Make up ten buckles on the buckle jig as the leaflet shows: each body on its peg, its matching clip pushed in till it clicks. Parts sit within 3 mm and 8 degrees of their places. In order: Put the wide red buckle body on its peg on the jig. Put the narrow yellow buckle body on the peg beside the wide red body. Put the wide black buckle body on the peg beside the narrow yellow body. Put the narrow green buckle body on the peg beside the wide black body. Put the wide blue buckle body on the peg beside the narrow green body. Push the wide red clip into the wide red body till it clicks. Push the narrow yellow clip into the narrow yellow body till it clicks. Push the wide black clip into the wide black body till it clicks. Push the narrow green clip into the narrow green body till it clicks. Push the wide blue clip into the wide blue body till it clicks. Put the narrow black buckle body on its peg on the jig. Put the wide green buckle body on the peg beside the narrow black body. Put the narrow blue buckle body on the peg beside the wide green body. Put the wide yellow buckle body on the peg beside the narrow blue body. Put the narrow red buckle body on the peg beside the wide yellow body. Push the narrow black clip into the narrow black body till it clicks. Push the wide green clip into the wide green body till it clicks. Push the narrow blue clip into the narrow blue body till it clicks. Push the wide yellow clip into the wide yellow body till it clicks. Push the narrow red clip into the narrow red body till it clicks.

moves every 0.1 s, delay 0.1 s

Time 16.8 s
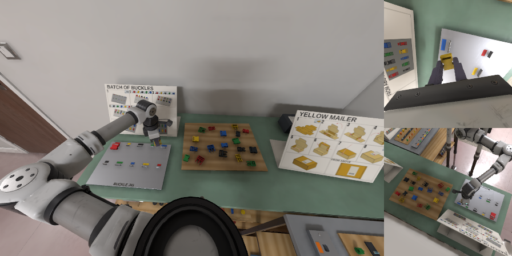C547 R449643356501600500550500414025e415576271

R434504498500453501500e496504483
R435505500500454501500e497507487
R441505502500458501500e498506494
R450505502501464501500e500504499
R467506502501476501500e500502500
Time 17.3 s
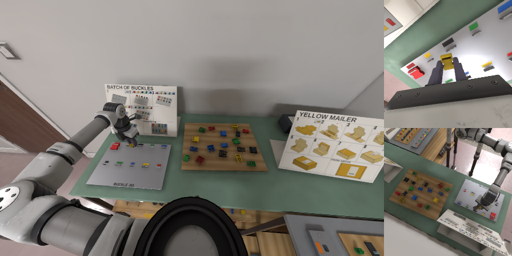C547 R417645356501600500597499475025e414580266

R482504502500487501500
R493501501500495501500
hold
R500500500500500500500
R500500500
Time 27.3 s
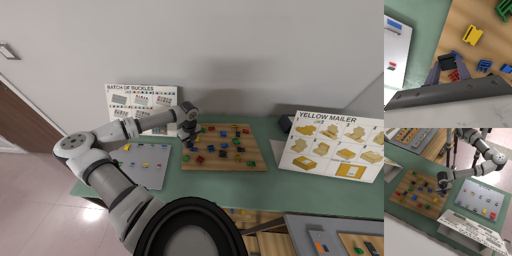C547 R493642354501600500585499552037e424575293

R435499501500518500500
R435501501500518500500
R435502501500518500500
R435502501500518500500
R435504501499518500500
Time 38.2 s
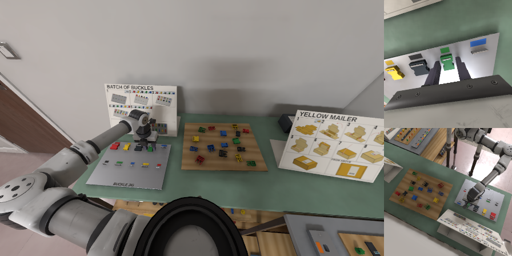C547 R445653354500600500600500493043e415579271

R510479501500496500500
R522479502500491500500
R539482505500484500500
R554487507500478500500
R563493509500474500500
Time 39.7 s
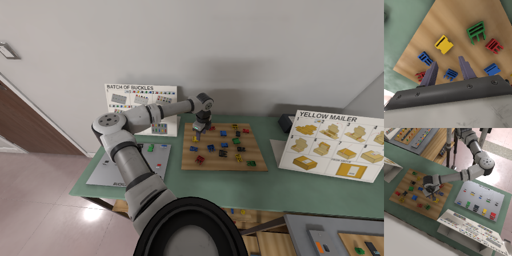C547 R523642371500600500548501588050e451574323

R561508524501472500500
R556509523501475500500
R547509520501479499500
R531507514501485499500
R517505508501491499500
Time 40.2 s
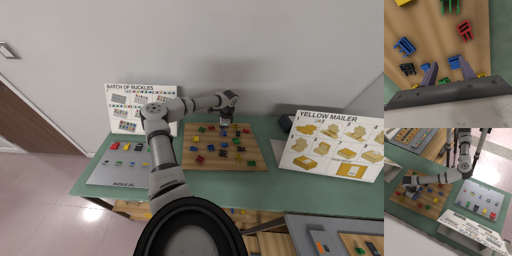C547 R552647382500600499505501600050e476577335

R507502504
hold
hold
hold
hold
R499507502
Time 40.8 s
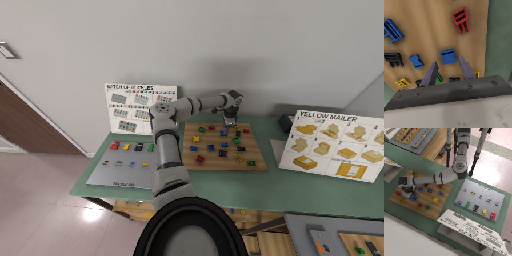C547 R553647383500600500502500600050e477578335

R498513503
R498516502
R500514501500500500460
R501509500500500500460
R500505500500500500460
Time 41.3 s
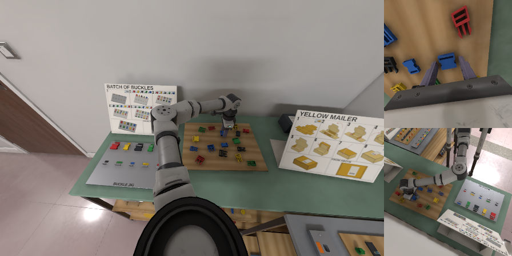C547 R553653384500600500502500600050e478581336

R499502500
hold
R500500500500500500462
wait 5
R500493500
R499484499500501500500
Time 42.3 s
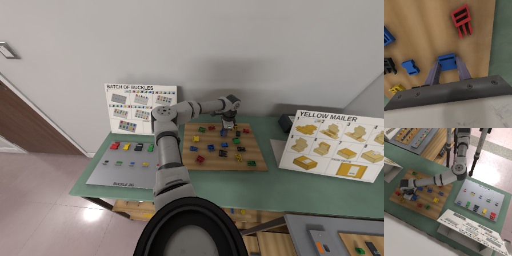C547 R553654384500600500502500600037e478581336

R491477497500505500500
R480476493500511500500
R463480488500518500500
R450486483499525500500
R442492480499529500500
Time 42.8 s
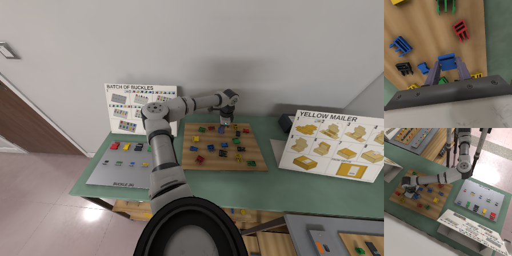C547 R542644380500600501521499598037e464574330

R439496479499531501500
R438499478499532501500
R438500478499532500500
R438500478499532500500e453502458
R438500479499532500500
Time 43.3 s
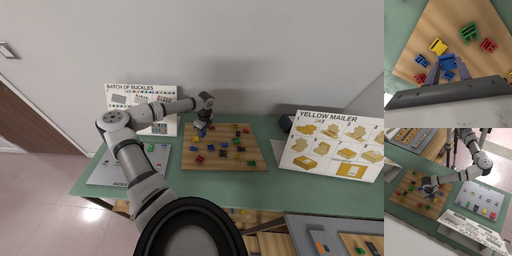C547 R511642370500600501569499572037e438573312

R439502479499532500500
R439503479499531500500
R438504479499531501500
R439505479499531501500
R445505481499529500500
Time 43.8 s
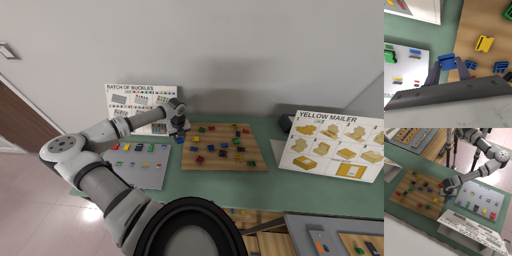C547 R477644358500600500598500520037e421573288

R454505484500525500500e484504462
R468505489500517500500e490505474
R482504494500509500500
R493501498499504500500
hold
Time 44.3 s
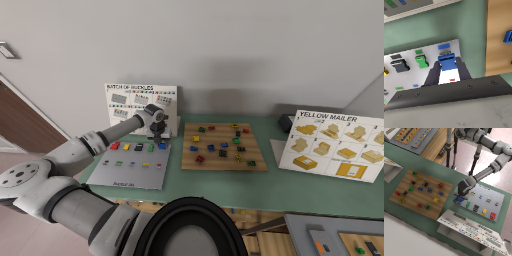C547 R462646353500600500600500493037e417574276

R500500500
hold
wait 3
R500506501
R499511502
R499513501
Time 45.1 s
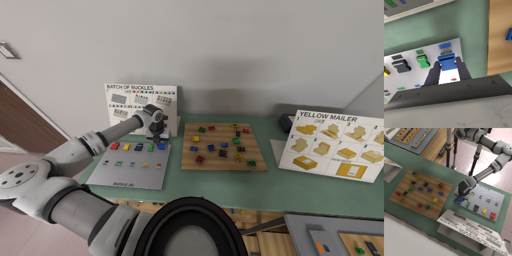C547 R462648353500600499600500493037e417575276

R500510501
R500509500
R500509500
R500508500
R500505500
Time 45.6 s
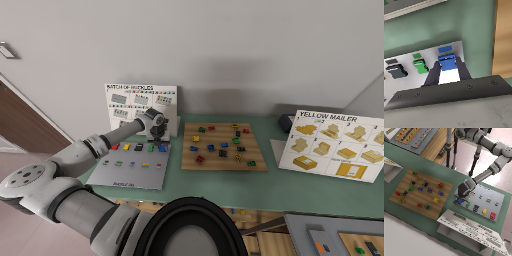C547 R462652353500600499600500493037e417578277

R500503500501499500500
hold
hold
R500501500499500500511
hold
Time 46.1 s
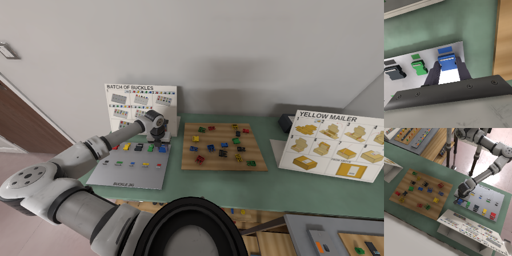C547 R462653353500600501600500494037e417578277

hold
hold
hold
hold
R500492500
R501484500500502500500
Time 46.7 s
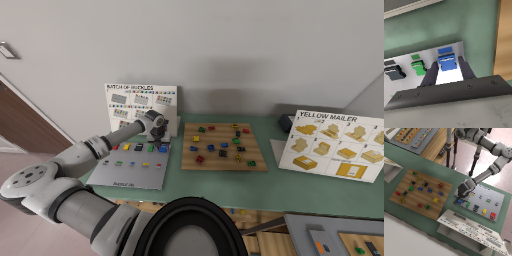C547 R462653353500600500600500494048e417578277

R504479499500508500500
R508479497500516500500
R515482496500529500500
R520487495500541500500
R524493494500548500500
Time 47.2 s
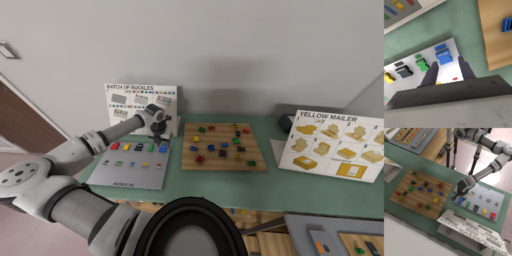C547 R467644352500600500593500464048e417572278

R525497493500550500500
R526499493499550500500
R526500493499551500500e505504513
R525500493499551499500
R525500493500551499500
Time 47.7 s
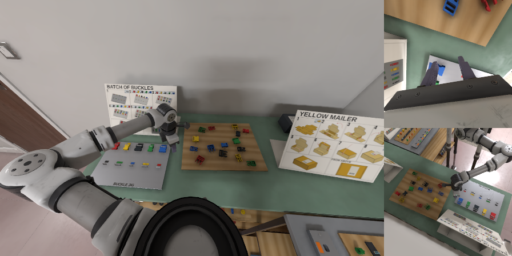C547 R481642348500600500522500403048e419573283

R525500494500550500500
R526500493500551500500
R526500493499551500500
R526500493499551500500
R525500493499550500500e508504516
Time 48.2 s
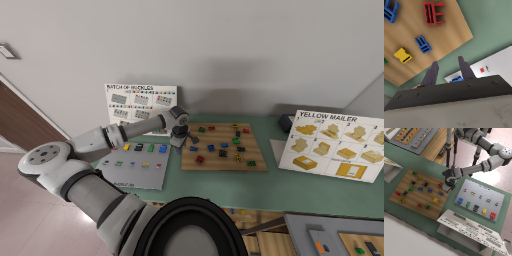C547 R492642345500600500445500416048e423572290

R525500493500551499500
R525502494500551499500
R526503494500551500500
R526506493499551500500
R525508493499550500500
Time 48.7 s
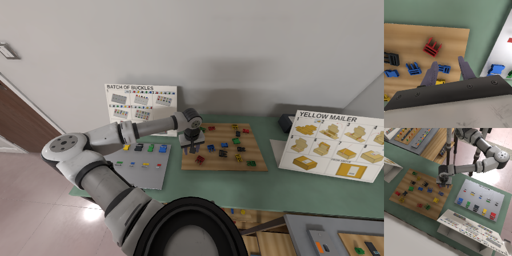C547 R507644341500600500400500500048e428574299

R522509494500545500500
R519508495500538500500e510508514
R513507496500526500500e508507510
R508505497500515500500
R503502499500506500500
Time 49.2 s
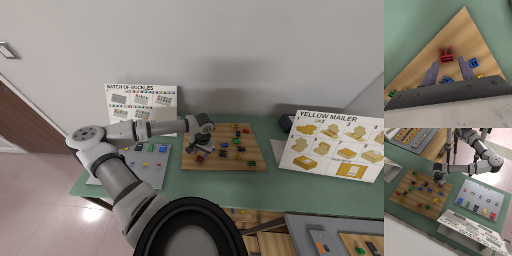C547 R515647339500600500415500553048e432575305

hold
hold
hold
hold
R500507501
R499513503
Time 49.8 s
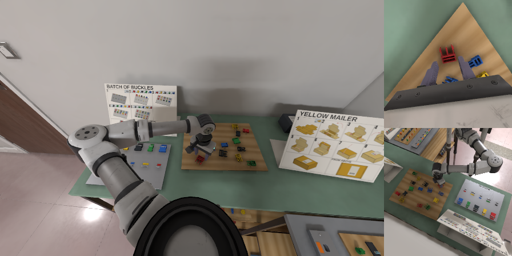C547 R515648339500600500417500556048e433576306

R499516503
R500514501500500500460
R500510500500500500460
R500505500500500500460
R500502500500500500460
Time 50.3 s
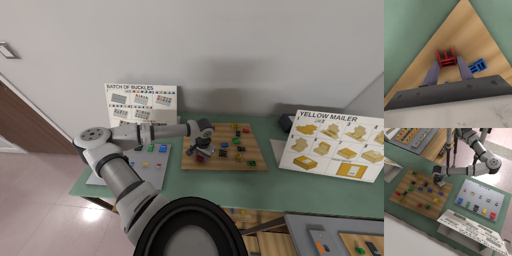C547 R515654340500600500417500556037e433579306

R500501500500500500490
R500501500500500500490
R500501500500500500490
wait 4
R500493500
R499485500500498500500
R491477500500492500500
R481476500500484500500
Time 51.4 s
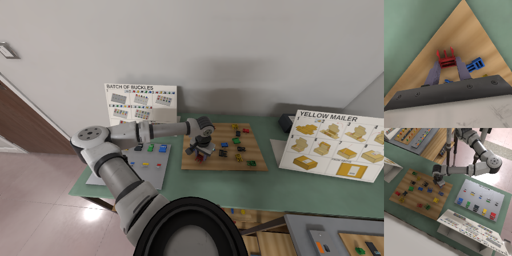C547 R514649340500600500415500552037e432576305

R465479501500471500500
R452485501500460500500
R443492502500452500500
R441497501500450500500e477499453
R441499501500450500500e479501452
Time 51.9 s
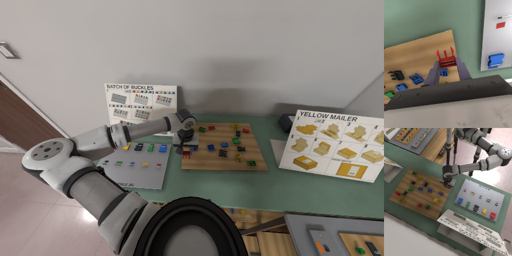C547 R490642340500600500401500486037e420572285

R441500502500450500500
R440500502500449501500
R441500501500449501500
R441500501500450501500
R440500502500450501500
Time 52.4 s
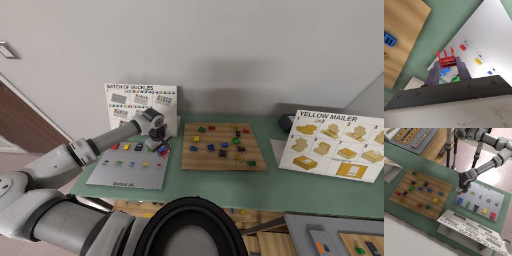C547 R457642341500600500457500410037e414571264

R440500502500450501500
R441500502501449501500e497502477
R441500502501449501500
R441501501500450501500
R441503501500450500500
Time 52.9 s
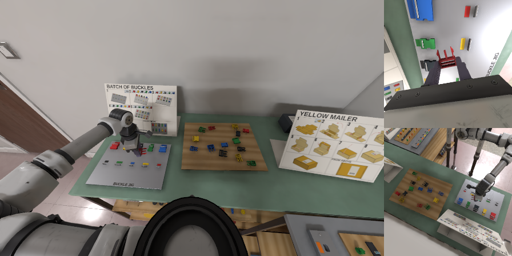C547 R430642342500600500536500407037e413571254

R441504502500450501500
R440508502500450501500
R442510502500451501500
R447512501501455501500
R456511501501462501500
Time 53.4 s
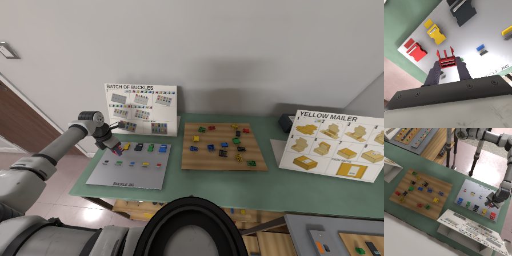C547 R400646342501600500594499467037e413574254

R470510501500474501500
R483507501500485501500
R494504501500494501500
hold
hold
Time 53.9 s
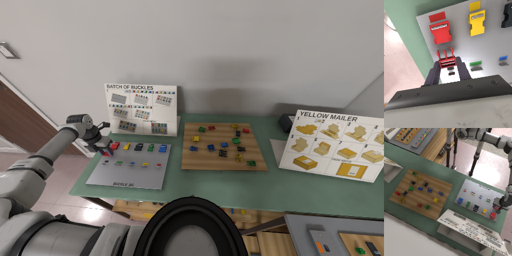C547 R391649343500600500600500493037e413575256

hold
R500500500
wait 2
R500505502
R500510503499500500500
R501511503
R500507503
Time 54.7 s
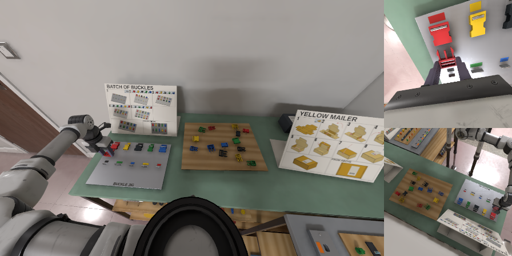C547 R391652343500600499600500493037e413577258

R500503503
R500501504
R501500506
R501500509
R501500513
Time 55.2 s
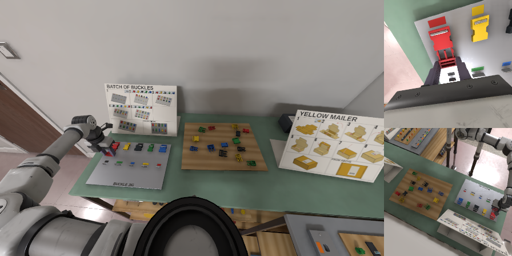C547 R392653346500600499600500493037e413578261

R500500514
R501500513
R501500509
R500500505
hold
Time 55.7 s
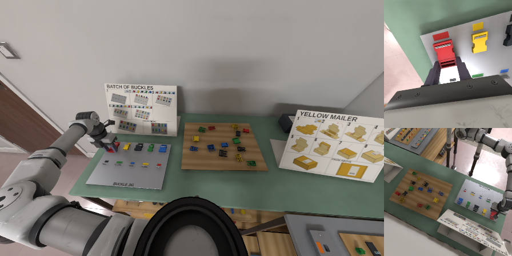C547 R392653351500600498600499493037e414578266

R500501500
R500501498
R500501497
hold
hold
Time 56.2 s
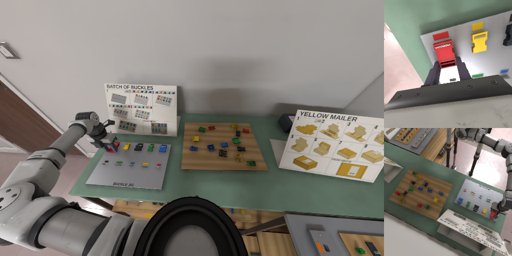C547 R392653350500600500600500493037e414578264

R500501500499500500512
R500501501
hold
R500501501
hold
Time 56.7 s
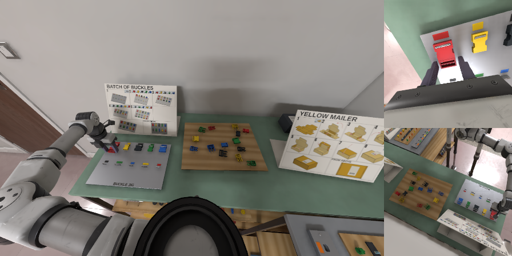C547 R392653351500600499600500493049e414578265

hold
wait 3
R500492500
R502484500500501500500
R510478499500505500500
R523479499500511500489
